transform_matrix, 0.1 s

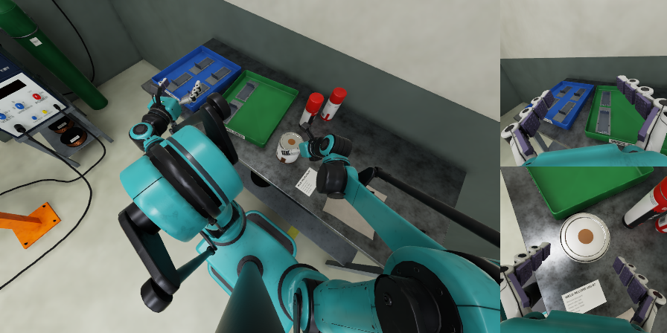R 449 138 136, 29 46 -84, 85 -52 0, 116. L 286 567 340, 90 43 -7, 44 -89 11, 116. Camera 19 40 786, 33 27 -91, 63 -77 0
right matrix: 0.439 0.852 0.286 0.449 0.715 -0.524 0.462 0.138 0.543 0.001 -0.839 0.136; gripper: 0.116
left matrix: 0.017 0.436 0.900 0.286 0.126 -0.894 0.431 0.567 0.992 0.106 -0.070 0.340; gripper: 0.116

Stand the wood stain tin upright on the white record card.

right matrix: 0.440 0.852 0.285 0.451 0.715 -0.524 0.462 0.141 0.543 0.001 -0.840 0.130
left matrix: 0.017 0.436 0.900 0.286 0.126 -0.894 0.431 0.567 0.992 0.106 -0.071 0.340
